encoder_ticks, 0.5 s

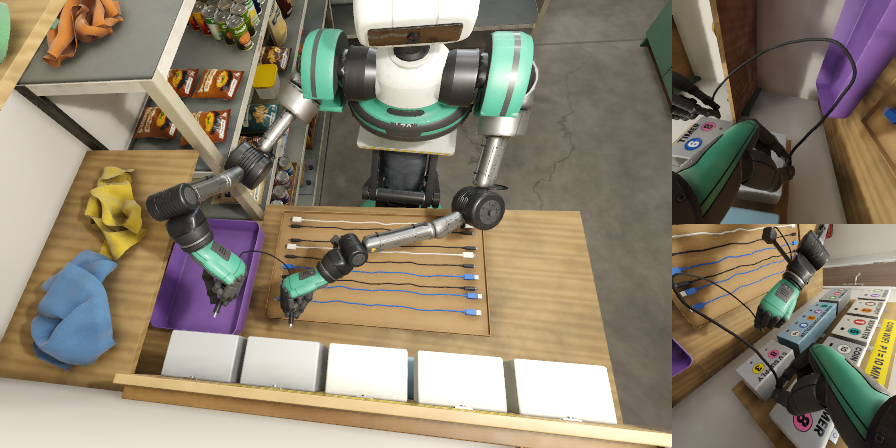R joints 67 32 -13 83 58 -103 -98, 613 -302 366, 70 -24 -67, -8 91 -40, 1, tips 17 36 125, 16 58 126, 7 45 63, -10 43 56, -22 42 51. L joints 54 1 -60 79 17 -35 -16, 590 -204 188, 74 -17 -65, -14 91 -39, 0, tips 15 -36 124, 16 -56 126, 7 -45 63, -10 -43 56, -22 -42 51. Torso joints 297. Base. Camera 699 50 1034, -38 -21 -90, -20 97 -14
2816,2416,1898,2995,2704,877,936,1,17,36,125,16,58,126,7,45,63,-10,43,56,-22,42,51,2668,2059,1370,2948,2246,1651,1864,0,15,-36,124,16,-56,126,7,-45,63,-10,-43,56,-22,-42,51,297,0,0,2048

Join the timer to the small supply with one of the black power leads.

2848,2403,1887,2918,2711,906,862,0,18,47,121,18,47,122,6,45,63,-10,43,56,-21,41,52,2735,2045,1341,2838,2363,1744,1795,0,18,-47,121,18,-45,122,7,-46,62,-10,-43,56,-22,-41,52,297,0,0,2048
